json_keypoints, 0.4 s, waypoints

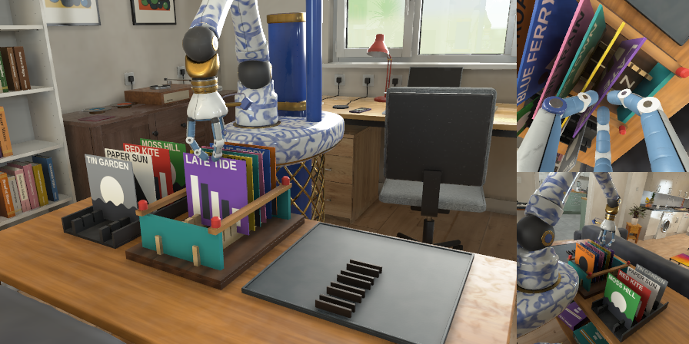R 497 151 232, -6 -1 -100, 100 4 -6, 16, tips 0 -16 146, 13 8 146, -14 9 146. Base. Camera 1295 792 502, -80 -52 -30, -53 85 -4
{"arm": {"points": [504.2, 151.8, 352.1, 478.8, 150.5, 233.5, 514.3, 151.8, 231.2], "thumb": [0.0, -15.9, 146.5], "index": [13.4, 7.8, 146.0], "middle": [-13.7, 8.5, 146.3]}, "base": [0.0, 0.0, 0.000]}

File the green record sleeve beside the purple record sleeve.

{"arm": {"points": [503.2, 115.7, 382.1, 477.8, 114.6, 263.5, 513.3, 115.7, 261.2], "thumb": [0.0, -15.3, 146.3], "index": [13.6, 7.8, 146.0], "middle": [-14.0, 8.6, 146.3]}}
